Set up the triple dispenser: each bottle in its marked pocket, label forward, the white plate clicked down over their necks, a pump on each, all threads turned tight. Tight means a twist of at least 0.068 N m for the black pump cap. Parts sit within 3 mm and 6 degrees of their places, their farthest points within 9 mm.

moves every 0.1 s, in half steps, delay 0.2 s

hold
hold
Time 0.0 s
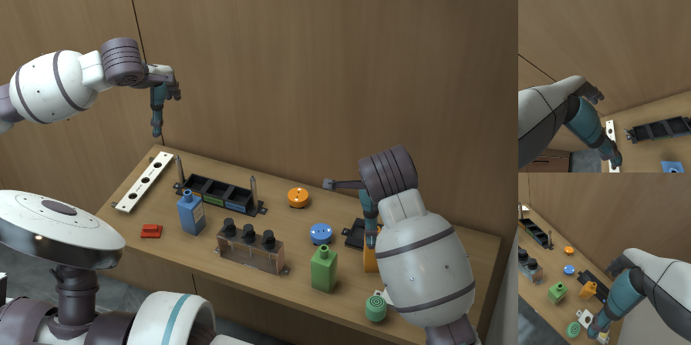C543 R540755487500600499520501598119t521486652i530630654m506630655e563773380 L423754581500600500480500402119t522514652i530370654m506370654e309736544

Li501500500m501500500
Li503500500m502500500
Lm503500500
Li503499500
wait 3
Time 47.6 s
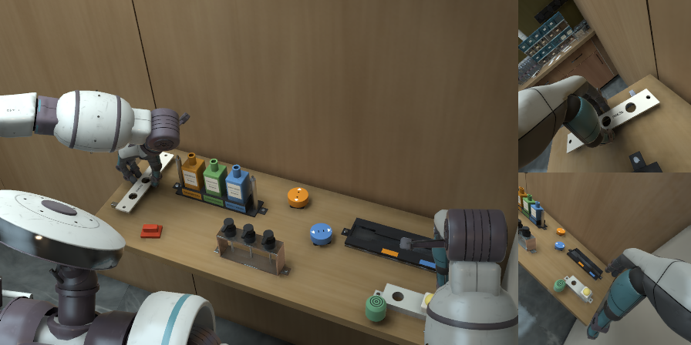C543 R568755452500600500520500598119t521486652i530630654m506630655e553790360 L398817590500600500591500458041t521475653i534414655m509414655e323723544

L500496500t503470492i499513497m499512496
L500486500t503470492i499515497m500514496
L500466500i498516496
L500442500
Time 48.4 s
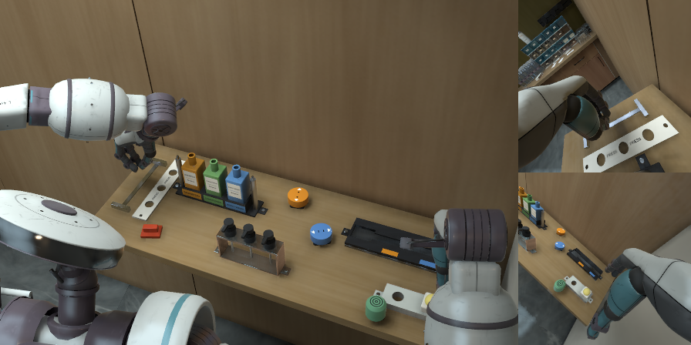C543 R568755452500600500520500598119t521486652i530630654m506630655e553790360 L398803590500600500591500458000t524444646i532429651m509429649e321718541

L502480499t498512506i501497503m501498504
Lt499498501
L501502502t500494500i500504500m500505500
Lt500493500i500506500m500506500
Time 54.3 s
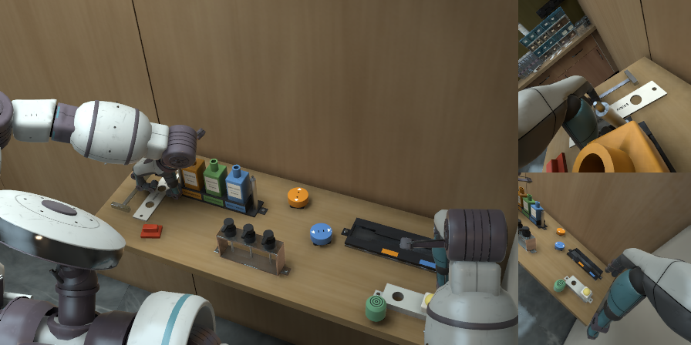C543 R568755452500600500520500598119t521486652i530630654m506630655e553790360 L408824580500600500592500460029t524476633i525407635m509446593e331727546

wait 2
L500502500
hold
L498504501
L500504500
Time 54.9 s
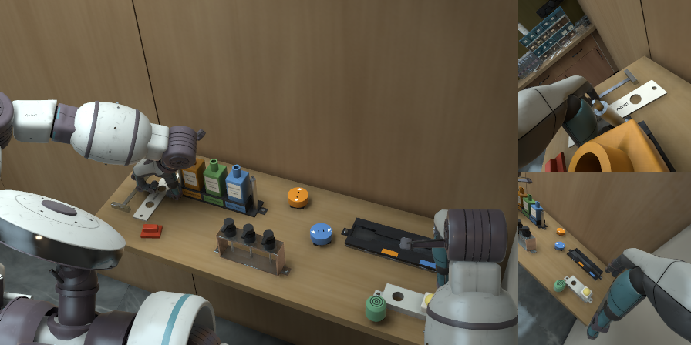C543 R568755452500600500520500598119t521486652i530630654m506630655e553790360 L408824580500600500592500460029t524476633i525407635m509446593e331727546

L500506500
Li499500500
hold
hold
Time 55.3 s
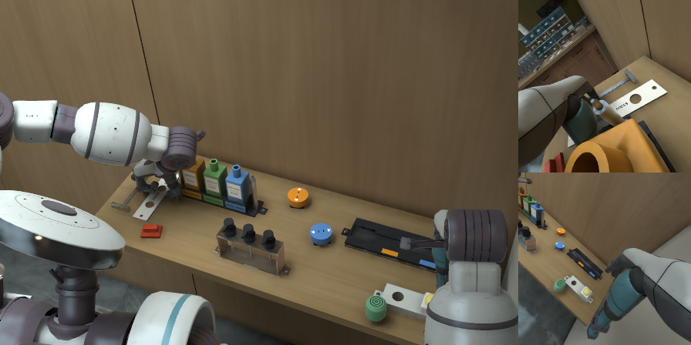C543 R568755452500600500520500598119t521486652i530630654m506630655e553790360 L407825580500600500592500460029t524476633i525408635m509446593e331728546

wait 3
Lt500498500i500502501
Lt500495500i501505501
hold
Lt500495500
Li500504500
Li500504500
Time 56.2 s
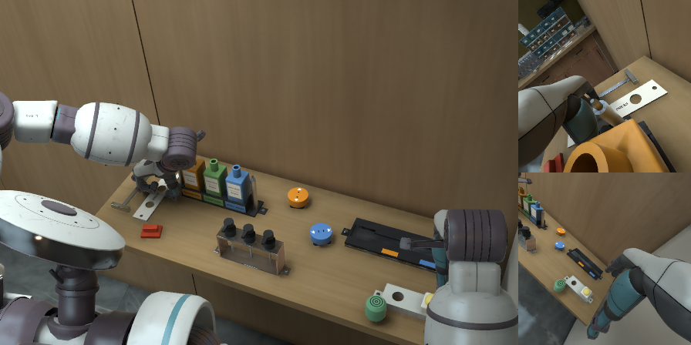C543 R567755452500600500520500598119t521486652i530630654m506630655e553790360 L407825580500600500592500460024t524473633i525411635m509446593e331728546

Lt500501500i500501500
Lt500499499i500502499m500500497
Lm500501496
Lt500497499i500503500
Lm500500496
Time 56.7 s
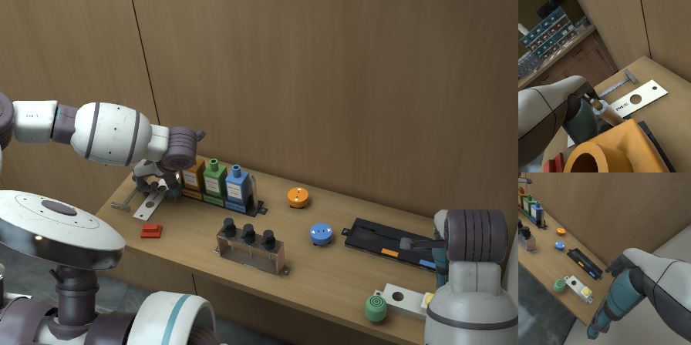C543 R568755452500600500520500598119t521486652i530630654m506630655e553790360 L407825580500600500592500460022t524472633i525413634m509446592e331728546

hold
Lm500499497
L500502500
L500498500
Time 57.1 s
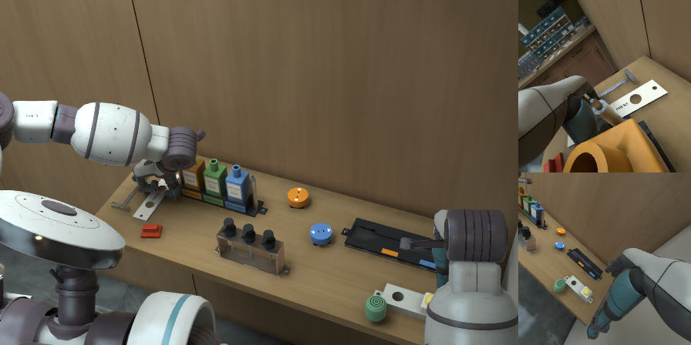C543 R568755452500600500520500598119t521486652i530630654m506630655e553790360 L407825580500600500592500460021t524471633i525413634m509446587e331728546

L500492500
L500482500t500497499i501504499
L500466500
L499444498
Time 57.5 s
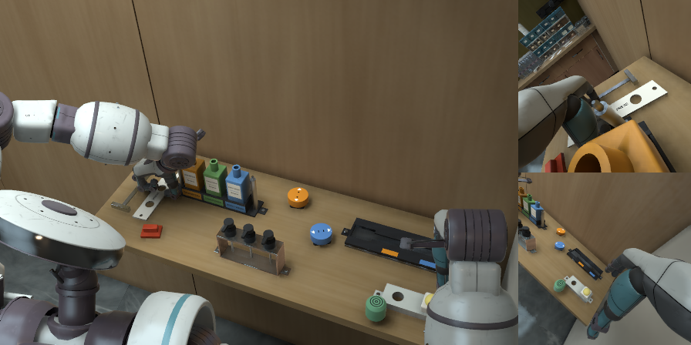C543 R568755452500600500520500598119t521486652i530630654m506630655e553790360 L408824580500600500592500460021t524471633i525413635m509445586e331727546

L499422498t500495499i500506498m500500498e492456484
L500404500e492446479
L502394499t500494499i501507498m500500497e492446477
L502390499t500493498m500500497e492450477
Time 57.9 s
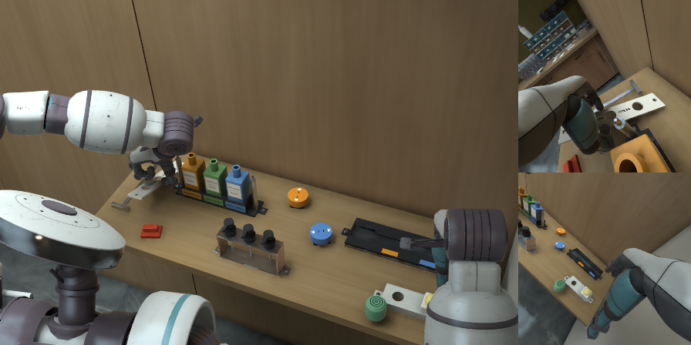C543 R568755452500600500520500598119t521486652i530630654m506630655e553790360 L407810580500600500592500460021t524471633i525413635m509445585e329721544

L504398500499506503500e496452478
L514420498500518504500i501508497m500499497e502460481
L524448495502528504500e507470486
L529476495504534505500e506480490
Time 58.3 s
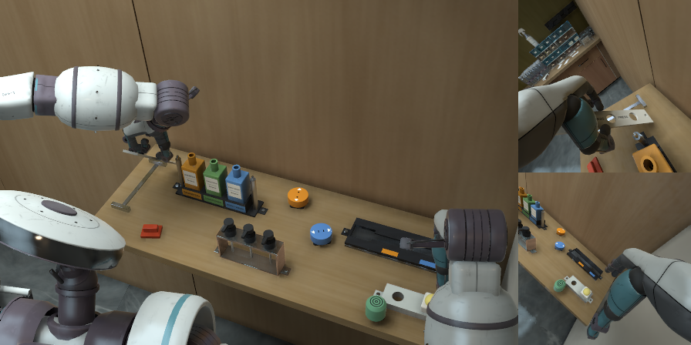C543 R567755452500600500520500598119t521486652i530630654m506630655e553790360 L408788580499600500590501457021t524471634i525414635m509445581e327710539

L531494496504538505500
L531502494504538505500
L531500494504538503500
L532500494504538503500
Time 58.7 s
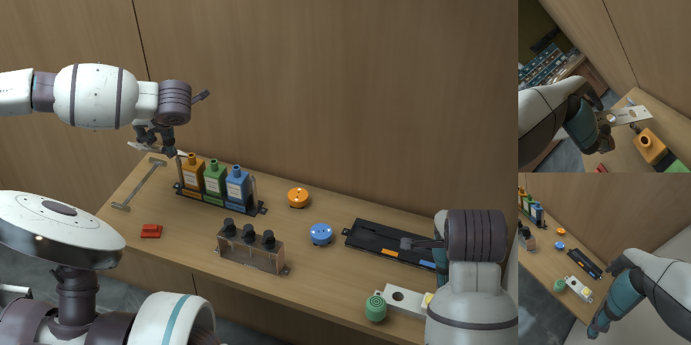C543 R568755452500600500520500598119t521486652i530630654m506630655e553790360 L414783579496600503576505435022t525471634i525414635m509444580e328706537

L533502491505538502500t500493498i501507498m500500499e500492496
L531502492505538502500t500496499i500503500e496492495
L526500494505534502500t500504502i500498503m500501513e492496497
L514500498503520501500t500501502i500501503
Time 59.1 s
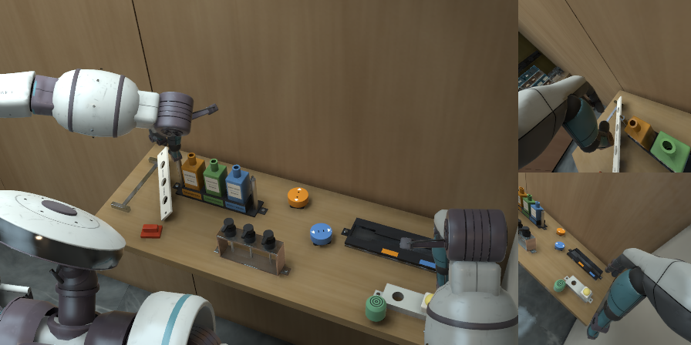C543 R568755452500600500520500598119t521486652i530630654m506630655e553790360 L421783578494600508554510417011t525464632i526421633m509444579e329705536

Lt500499501i500502502
Li500504500
L500500500500500500500t499495500i500505500m500500501
Lt499496500i500505500
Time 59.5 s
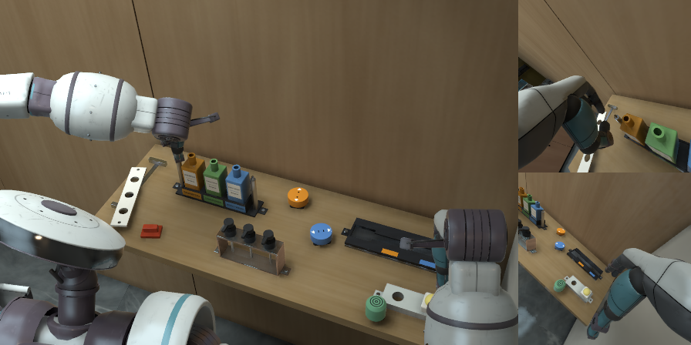C543 R568755452500600500520500598119t521486652i530630654m506630655e553790360 L424783577494599510543511411009t525464633i526423635m509445592e328704536

Li501505500
Lt500497500i500505500
Lt501497500i501505500
Lt500496500i500505500
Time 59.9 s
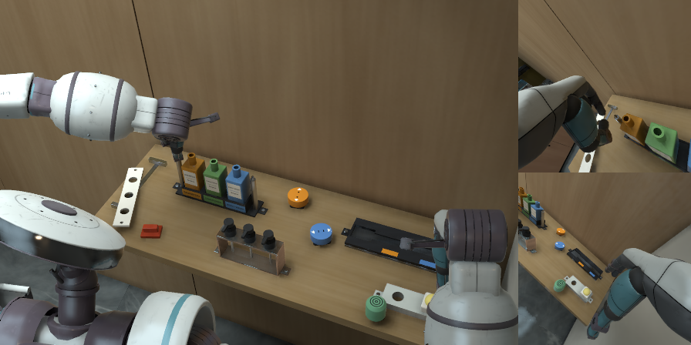C543 R568755452500600500520500598119t521486652i530630654m506630655e553790360 L424783577494599510543512411002t524459633i527428635m509446593e328704536

Lt500496500i500504500
Lt500497501i500502501
Lt500506508i498490511m499500507
Lt500525518i498469519m498488536
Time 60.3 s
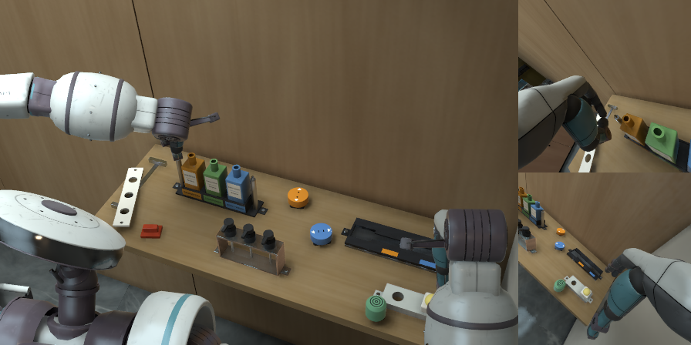C543 R568755452500600500520500598119t521486652i530630654m506630655e553790360 L424783577494599510543512411000t524455633i528434636m509446593e328704536

Lt496546519i501451518m497454557
Lt499548511i506454508m498428551
Lt500531503i507467499m502436527
Lt500516498i506484497m503470507
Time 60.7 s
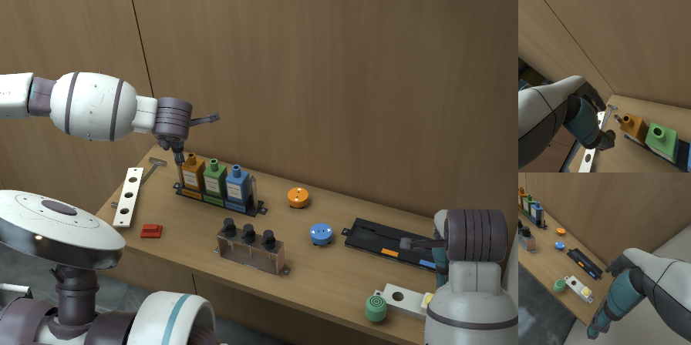C543 R568755452500600500520500598119t521486652i530630654m506630655e553790360 L424783577494599510543512411058t522487654i526394657m506422641e328704536

Lt499508498i503492498m503487499
Lm501495499
hold
L500500500500502500500t500496501i500503501m500503500
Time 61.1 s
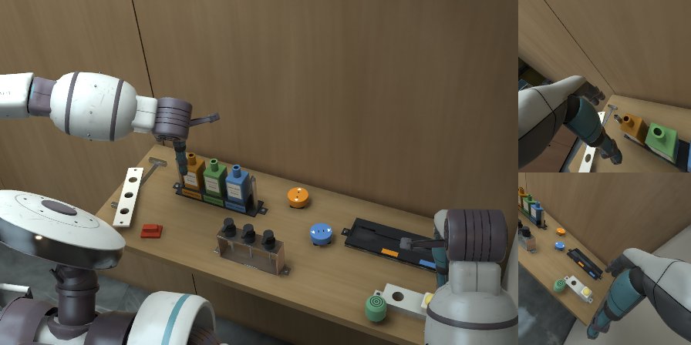C543 R568755452500600500520500598119t521486652i530630654m506630655e553790360 L424783577494599510543512411119t522512652i533371654m509373655e328704536

L496500500500504500500t500492501i500507501m500507500
L488500499500510500500t500489501i500510501m500511500
L479498499499518498500t499489500i500510500m500511500e449528504
L471496498498524496500t499489500i500510499m500511500e425550509
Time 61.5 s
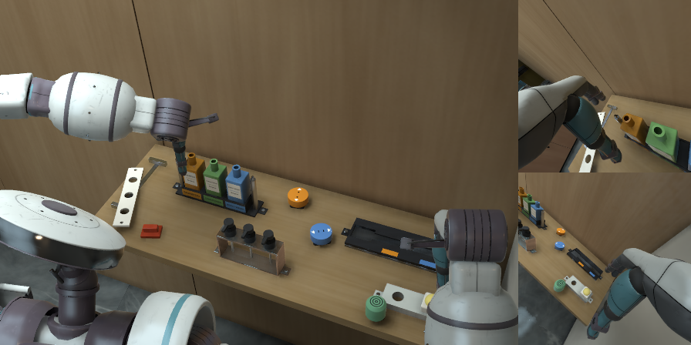C543 R568755452500600500520500598119t521486652i530630654m506630655e553790360 L423783577494599510541512410112t522508653i533376655m509375655e327704536

L462498498496530497500t500489500i500510500m500511500e410558505
L458498500497536499500t500489500i501510500m500511500e405554496
L458500500499538498500t500489500i501511500m500511500e405544485
L460496499498538496500t500490500i500511500m500511500e404556484
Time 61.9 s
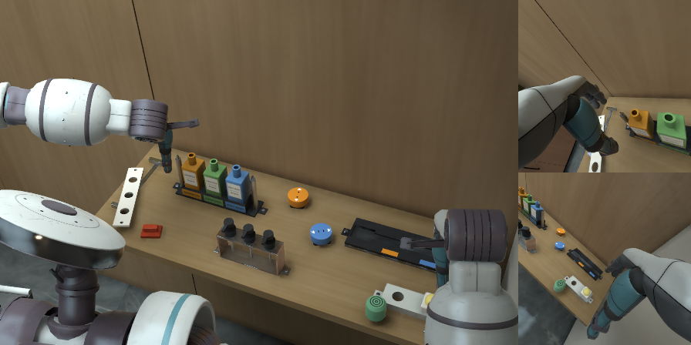C543 R567755452500600500520500598119t521486652i530630654m506630655e553790360 L417782577497600509523510403085t521494653i533389655m509389655e313712537

L459496497496536497500t500498500i499500500m500501500e405560481
L457500498496536497500t500502500i500501500m500501500
L458498500496536497500t500499500i500503500m500502500
L460496499495536498500t500496500i500505500
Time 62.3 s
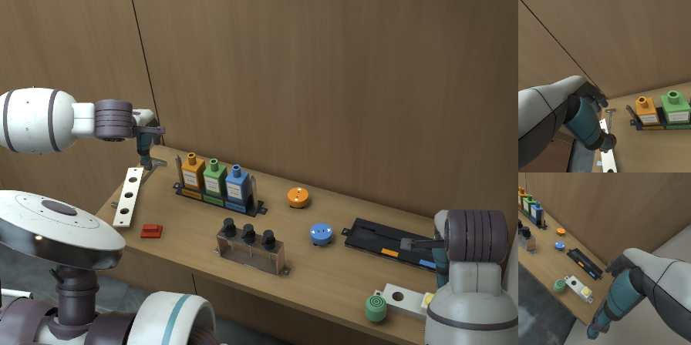C543 R568755452499600500520500598119t521486652i530630654m506630655e553790360 L408782576501600508495508400067t521485653i533397655m509398655e293724533

L460496499495536498500i500504500
L460498499496538497500t500496500m500502500e432528459
L458498500496538497500t500501500e438524458
L460498499495536498500t499500500e447524463
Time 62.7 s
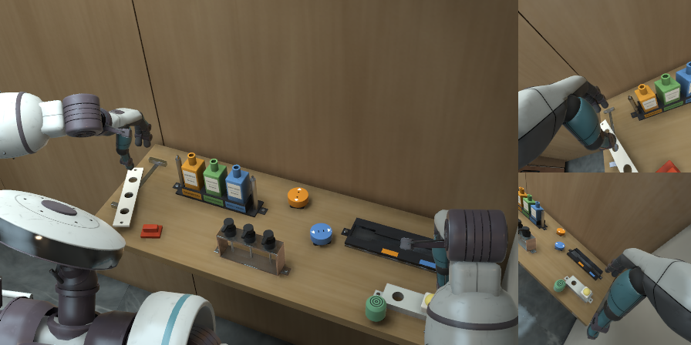C543 R568755452499600500520500598119t521486652i530630654m506630655e553790360 L399781576504600505468506406061t522483653i533402655m509401655e277731526

L462500500496536500500t499500500e453524467
L470506501496536500500t500499500e460524472
L478510501496536500500e474526483
L487516500496536500500e485524492
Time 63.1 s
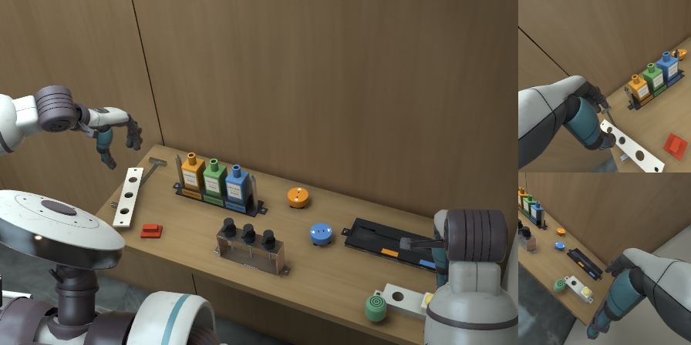C543 R568755452500600500520500598119t521486652i530630654m506630655e553790360 L391781576505600501443504418060t521483653i534402655m509402655e265736518

L492522502496536500500e492520497
L498526501496538502500e500518504
L501526502498538501500e503516507
L501528502498536501500e508522512
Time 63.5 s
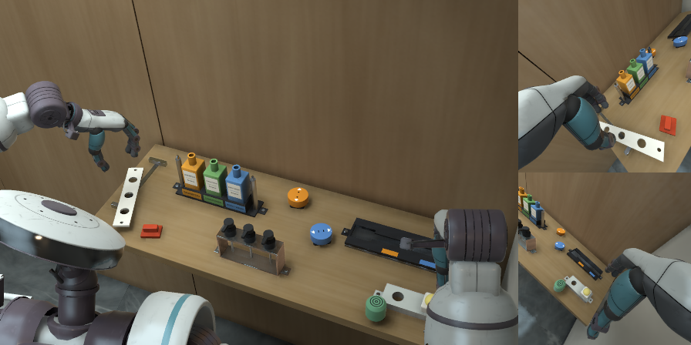C543 R568755452500600500520500598119t521486652i530630654m506630655e553790360 L388785576504600497423501437060t521482653i534402655m509402655e261741515

L501526502496536502500e511520515
L501528502496536502500e512520516
L501526502496536502500e515520517
L502526499496538502500e518520520
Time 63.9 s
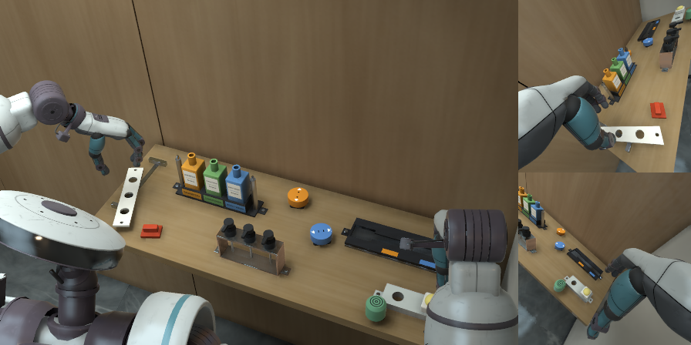C543 R567755452500600500520500598119t521486652i530630654m506630655e553790360 L388791576502600494408500461060t521482653i534402655m509402655e262745518

L500530500497538504500e525518524
L501530502497534504500e524514522
L501534502499530503500
L502542499499524503500
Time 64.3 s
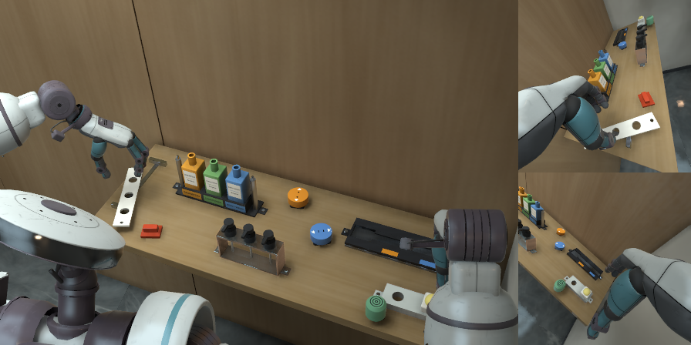C543 R568755452500600500520500598119t521486652i530630654m506630655e553790360 L388797576498600493401498488060t521482653i534402655m509402655e266749522

L500546500498514501500
L500546500
L500534500
L500520500
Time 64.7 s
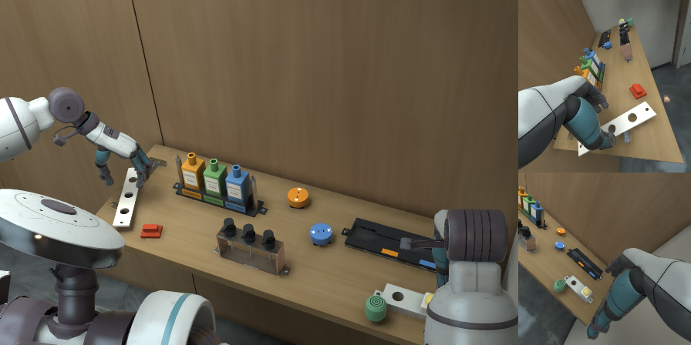C543 R568755452500600500520500598119t521486652i530630654m506630655e553790360 L388806576496600492400497503060t521482653i534402655m509402655e270754525

L500508500
hold
hold
hold
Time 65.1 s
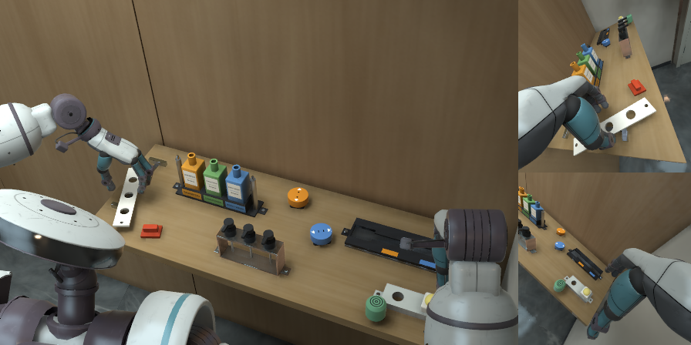C543 R568755452500600500520500598119t521486652i530630654m506630655e553790360 L388810576496600492400496503060t521482653i534402655m509402655e270756525

hold
L500510500
L500522500e497504499
L498534501e497506499
L498536501
L500528500
L500520500
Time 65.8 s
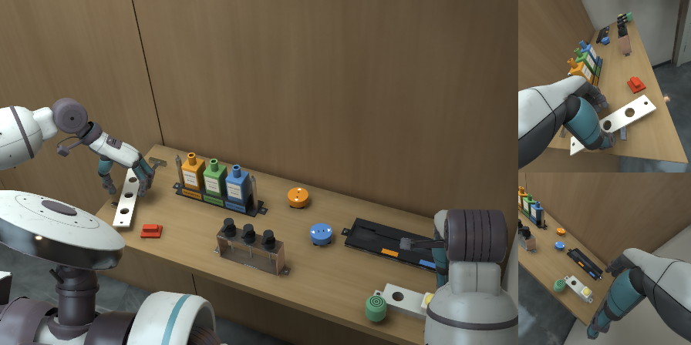C543 R568755452500600500520500598119t521486652i530630654m506630655e553790360 L388814576496600492400496503060t521482653i534402655m509402655e270757525

L500510500502498499500
hold
L500500500500500500500
hold
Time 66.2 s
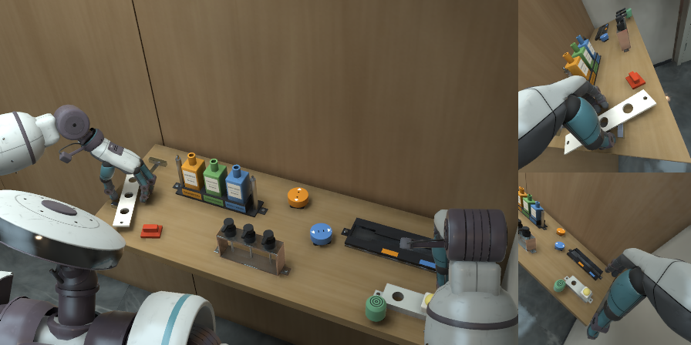C543 R568755452500600500520500598119t521486652i530630654m506630655e553790360 L388819576497600492400497502060t521482653i534402655m509402655e269759525

hold
hold
Lt500497500i500504500m500504500
Lt500495500i500505500m500505500
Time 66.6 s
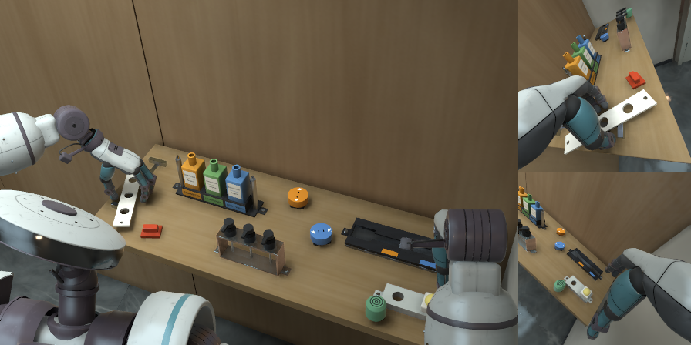C543 R568755452500600500520500598119t521486652i530630654m506630655e553790360 L388819576497600492400497502060t521482653i534402655m509402655e269759525

Li500505500m500505500
Lt500496500i500505500m500505500
Lt500496500i500505500m500505500
Lt500496500i500506500m500505500
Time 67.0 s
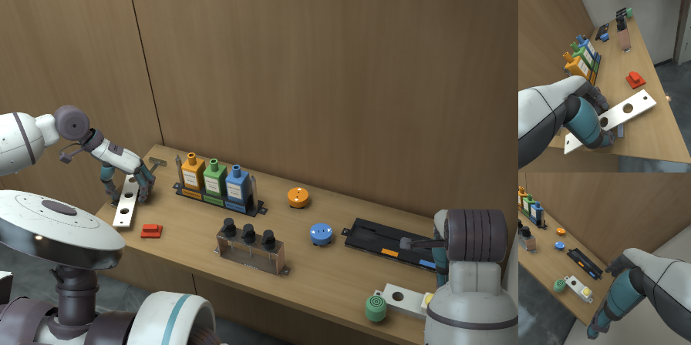C543 R568755452500600500520500598119t521486652i530630654m506630655e553790360 L388819576497600492400497502050t521478653i534407655m509407655e269759525

Lt500496500i500506500m500505500
Lt500496500i500506500m500505500
Lt500501500i500501500m500505500
Lt500492499i500503499m500503499
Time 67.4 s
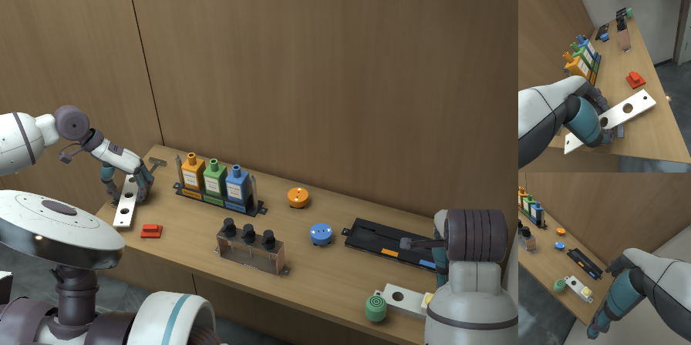C543 R568755452500600500520500598119t521486652i530630654m506630655e553790360 L388819576497600492400497502041t521475653i534413655m509413655e269759525

Lt501484497i499506498m500505498
Lt502476494i499510497m500508496
Lt502478495
Lt502478495i499512497m500511496
